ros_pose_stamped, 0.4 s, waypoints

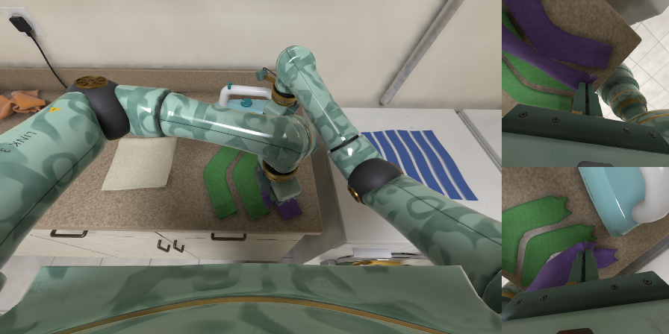R 533 -68 1003, 8 13 -99, 83 -56 -1, 3. L 311 -56 1002, 1 0 -100, -93 -37 -1, 3. Base. Head 0 58. Camera 105 0 1459, 53 0 -85, 0 -100 0
right_pose: {position: {x: 0.5334, y: -0.0678, z: 1.0026}, orientation: {x: -0.881, y: -0.467, z: -0.065, w: 0.038}}
right_gripper: {position: 0.0029}
left_pose: {position: {x: 0.3114, y: -0.0562, z: 1.0022}, orientation: {x: -0.827, y: 0.562, z: -0.002, w: 0.003}}
left_gripper: {position: 0.0031}
base: {forward: 0.0000, left: 0.0000, turn_left: 0.000}
head: {pan: -0.001, tilt: 1.013}

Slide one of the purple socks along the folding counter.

right_pose: {position: {x: 0.5344, y: -0.1056, z: 0.9676}, orientation: {x: -0.883, y: -0.464, z: -0.068, w: 0.036}}
right_gripper: {position: 0.0000}
left_pose: {position: {x: 0.3103, y: -0.0943, z: 0.9669}, orientation: {x: -0.827, y: 0.562, z: -0.004, w: 0.001}}
left_gripper: {position: 0.0000}
base: {forward: 0.0000, left: -0.0001, turn_left: 0.000}
